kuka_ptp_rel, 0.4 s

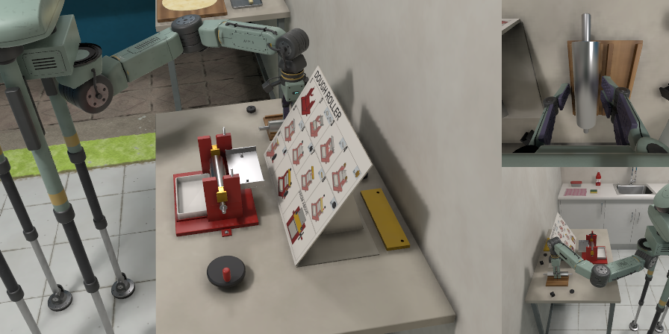R joints -40 96 84 86 -95 -96 -47, 792 -38 41, 0 0 -100, 1 100 0, 54. Torso joints 606. Base. Camera 532 -1299 889, 8 78 -62, 99 -14 -5

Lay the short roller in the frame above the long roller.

PTP_REL {A1 -0.15, A2 0.33, A3 0.75, A4 0.10, A5 -0.39, A6 0.73, A7 0.09}
